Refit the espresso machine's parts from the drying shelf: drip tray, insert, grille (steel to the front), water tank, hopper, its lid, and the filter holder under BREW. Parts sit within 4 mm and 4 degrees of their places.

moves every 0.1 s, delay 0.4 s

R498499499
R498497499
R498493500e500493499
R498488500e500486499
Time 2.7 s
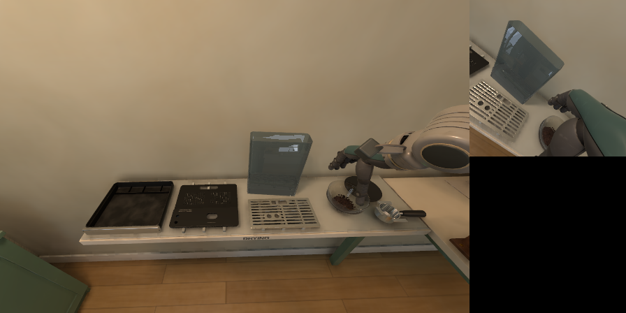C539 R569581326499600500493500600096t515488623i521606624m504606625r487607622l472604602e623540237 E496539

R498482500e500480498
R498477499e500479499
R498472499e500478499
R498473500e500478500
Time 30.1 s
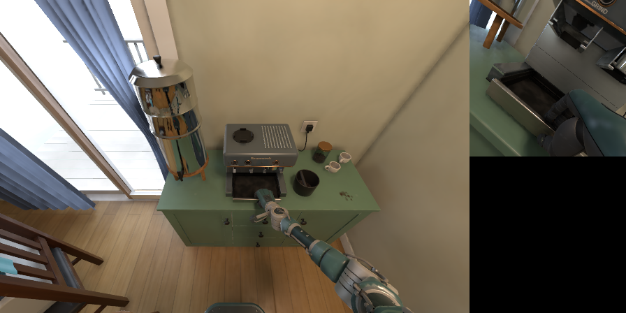C547 R527704362484592536480461590006t515531623i520554626m502549625r488547622l471548609e574626262 E500547

R499499500
R500498504
R500498509
R500499511
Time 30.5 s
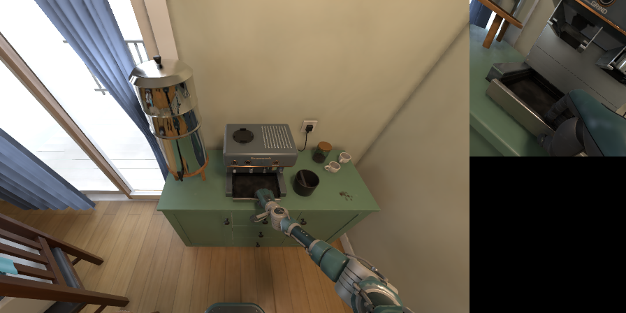C547 R527704362484592536480461590006t515531623i520554626m502549625r488547622l471548609e574626262 E500547

R499501509
R498500504
R499499500
hold
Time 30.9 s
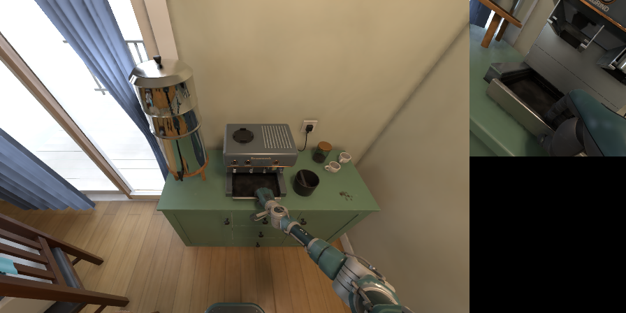C547 R527704365484592536480461590006t515531623i520554625m503550625r488547622l472548609e573626264 E500547

hold
R499500499500500500500t496520493i500490496m502493496r501497498l501499499
Rt500499500i500499500m500499500r500499500l500499500
Ri500501500m500501500r500501500l500501500
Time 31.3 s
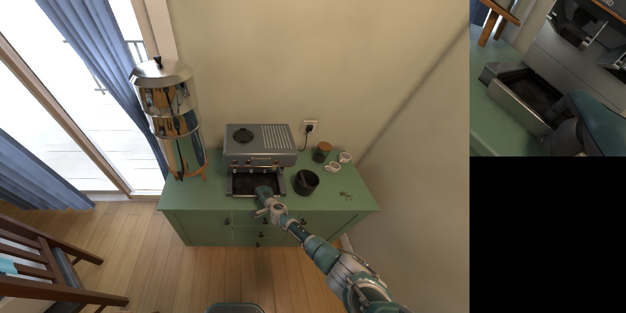C547 R527705367484592536480461590006t515531623i520554625m503550625r488547622l472548609e570626265 E500547

Rt499499500i500502500m499502500r500502500l499502500
R499500498t499499499i500502499m500502499r500503500l499502500
Rt499498500i500502500m500503500r500503500l500502500
Rt499493500i500510499m500513499r500511500l500512500
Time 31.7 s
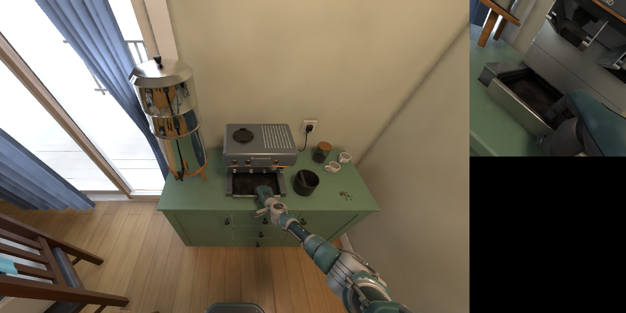C547 R527705368484592536480461590009t516529624i521555626m503550626r488548622l472548609e570626266 E500547

Rt500490501i500515500m501514499r500523501l500522501
Rt500493501i500513500m501514500r500519500l500518500
Rt500498500i500507500m501509500
Rt500503500i500501500m501505501l501506499
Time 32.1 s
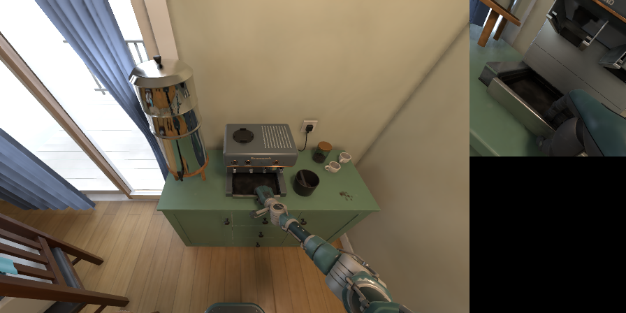C547 R527705367484592536480461590014t515527623i521558626m502554625r488551622l471551609e570626265 E500547

hold
R499495498l501503500
R499488495
R500479493
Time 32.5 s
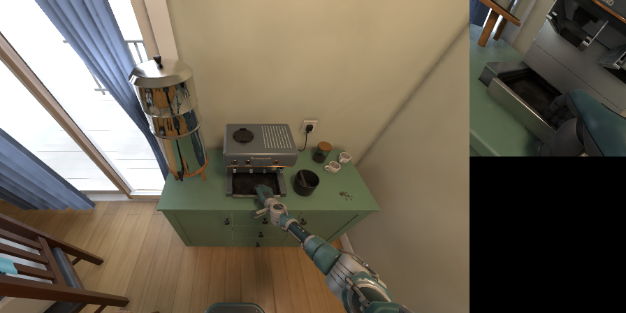C547 R527705367484592536480461590036t515520624i521572625m503570625r487571622l471570609e570627265 E500547

R500472493
R500469485
R500468470499499500500e538477493
R505471462499495499500e542473487
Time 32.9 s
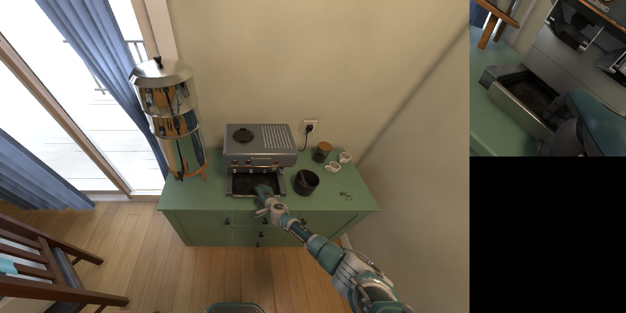C547 R527702366484592536480461590034t515522624i521571625m504571626r487572622l472574609e573625265 E500547

R515476464499488497500
R525482470499482496500t500498500i500502500m500502500r500502500l500502500
R531486477499478496500
R534488479498476495500
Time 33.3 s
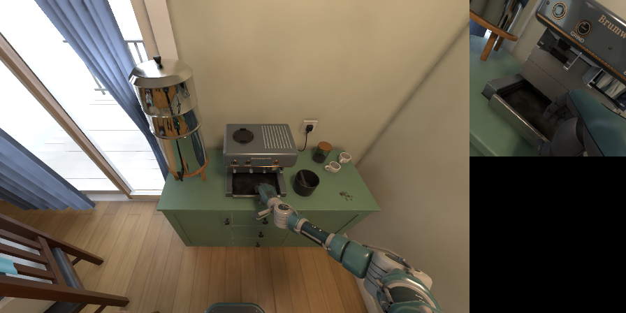C547 R527689357484592536479462590034t515522624i521571625m504571626r487572622l473574609e588617264 E500547

R536488479498474494500
R538488479498472494500
R538488478498472494500
R538488478498473494500
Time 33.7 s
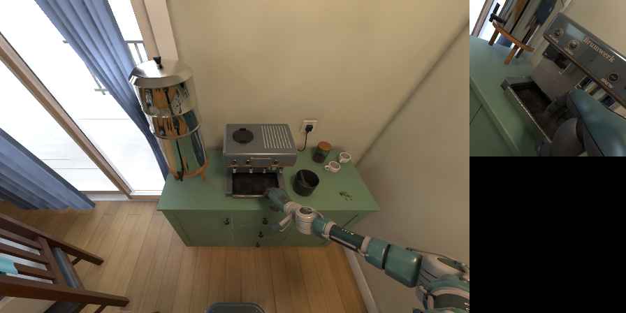C547 R538681346481593530454464581037t515521624i521573625m504573626r487574622l473576609e604603260 E500547

R538489478498473494500e509484494
R538489478498472494500e506488496
R538489477498472494500
R538488479498472494500
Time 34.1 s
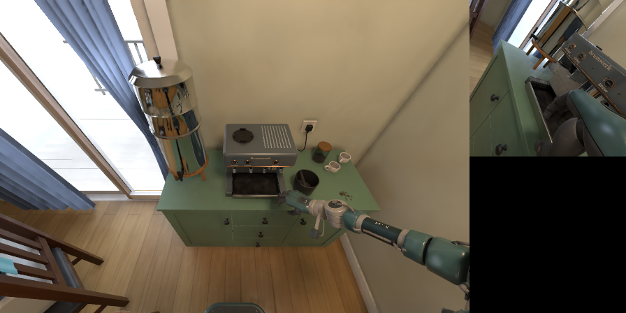C547 R554677336479596520423472557037t515521624i521573625m504573626r487574622l473576609e613588258 E500547

R538489478498472494500
R538489478498473494500
R538489477498473494500
R537489477498472493500
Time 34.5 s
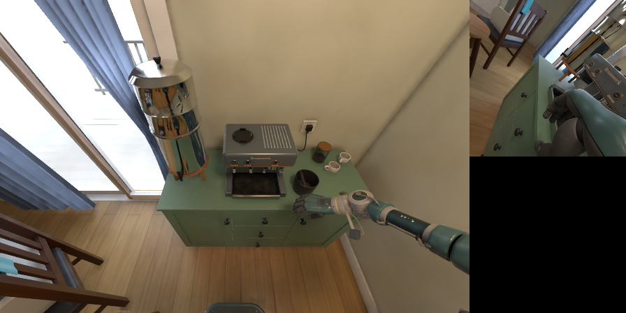C547 R571672326482598510405480523038t515521624i521573625m504573626r487574622l473576609e617581256 E500547

R537489477498472493500
R529491482498478495500
R515495491499489497500
hold
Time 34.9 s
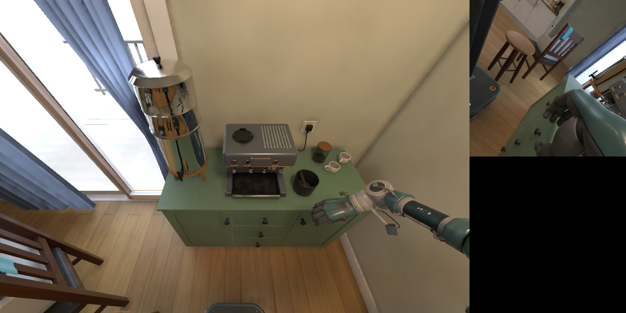C547 R588668317487599501402488484038t515521624i521573625m504573626r487574622l473576609e618577257 E500547

hold
hold
hold
hold
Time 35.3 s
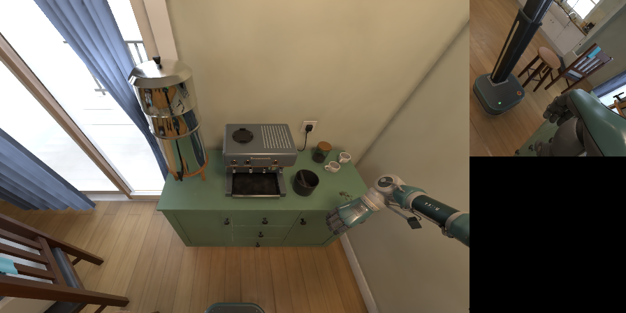C547 R598665311493600498409493460038t515521624i521573625m504573626r487574622l473576609e618575257 E500547

R498500498
hold
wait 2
B498499499
B494497497
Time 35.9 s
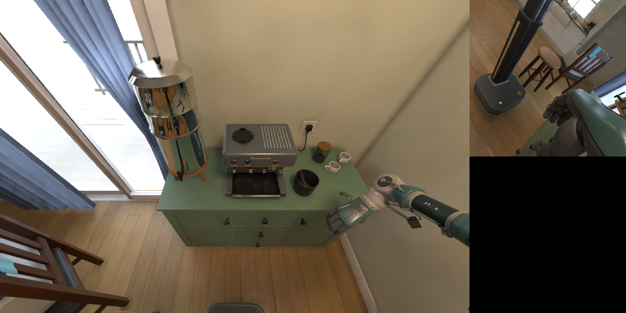C547 R598665311493600497409493460038t515521624i521573625m504573626r487574622l473576609e618575258 E500547

B487493495
B480488492
B473484488
B466481485
B460478483
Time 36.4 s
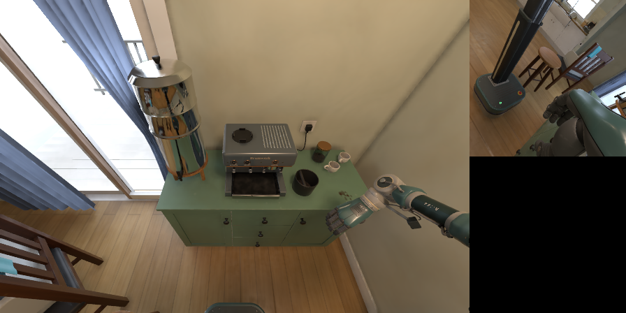C547 R598665311494600497409493460038t515521624i521573625m504573626r487574622l473576609e618575257 E500547

B455475481
B451473479
B447471477
R499499499 B443469475
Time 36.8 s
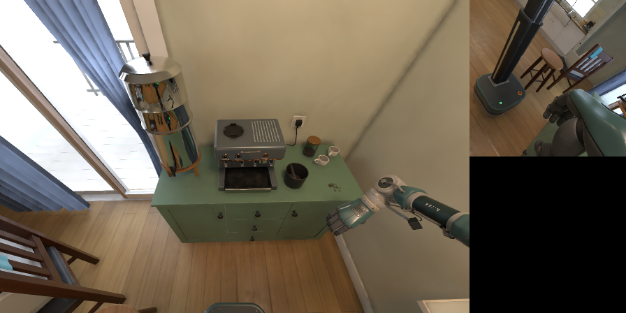C547 R598665310493600497409493460038t515521624i521573625m504573626r487574622l473576609e619574256 E500547

B440467474
B438466473
B437466473
B436466473
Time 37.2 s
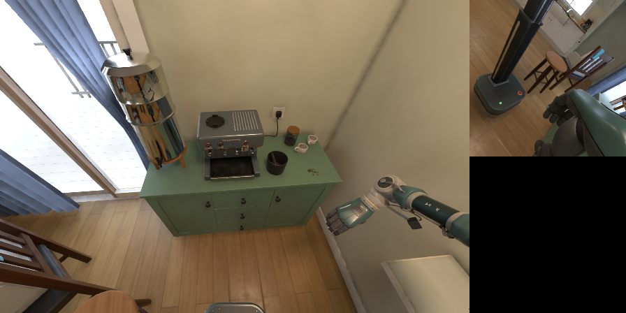C547 R598665310493600497409493460038t515521624i521573625m504573626r487574622l473576609e618574257 E500547

B437466473
B438466473
B440467474
B442468476
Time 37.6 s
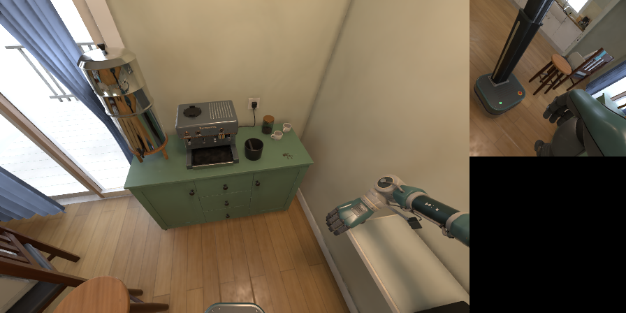C547 R598665311493600497409493460038t515521624i521573625m504573626r487574622l473576609e618575257 E500547

B446470477
B450472479
B455475480
B460478483
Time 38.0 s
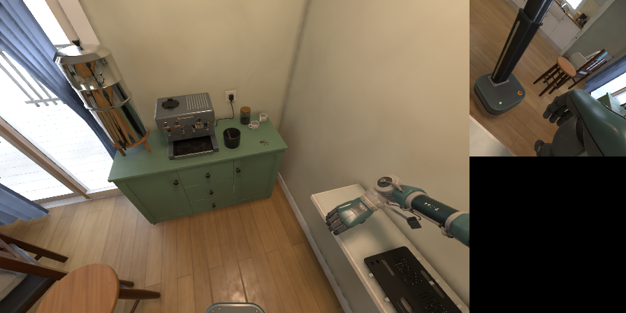C547 R598665311493600497409493460038t515521624i521573625m504573626r487574622l473576609e618575258 E500547

B466481485
B472484488
B479488491
B486492494
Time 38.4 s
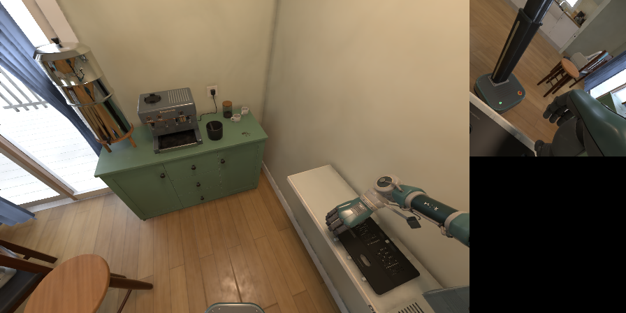C547 R597665311493600497409493460038t515521624i521573625m504573626r487574622l473576609e618575258 E500547

B492496497
hold
hold
hold
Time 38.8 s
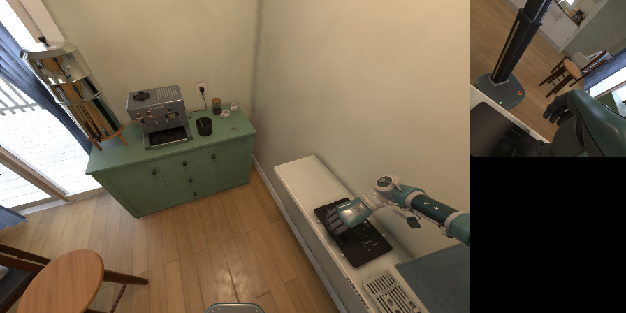C547 R597665312493600498409493460038t515521624i521573625m504573626r487574622l473576609e617575258 E500547

hold
hold
hold
hold
